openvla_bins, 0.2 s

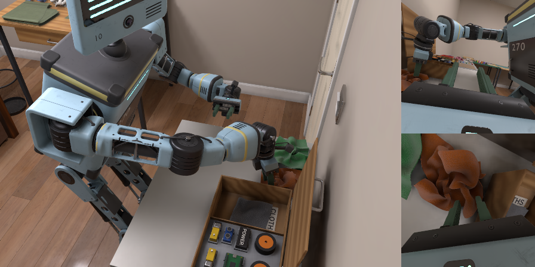R 245 172 1337, 20 82 54, 23 50 -84, 35. L 81 -74 1448, -27 45 -85, -96 -17 22, 44. Base. Camera 1096, -2 -73 -69

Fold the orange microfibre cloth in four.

129 131 130 128 128 128 81 128 128 128 128 128 128 101 128 128 128
